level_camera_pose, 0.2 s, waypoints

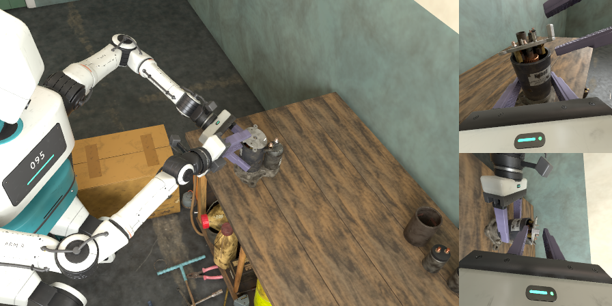R 83 927 885, 64 30 71, 42 -91 -1, 40. L 125 1038 915, 79 38 -48, -52 0 -86, 75. Camera 1141, 4 74 67, 100 -5 0
R521732471564530571542409499040 L531759479579538452448500414075

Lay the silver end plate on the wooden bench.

R522733473564530571542409500040 L531760479579538452448500414063
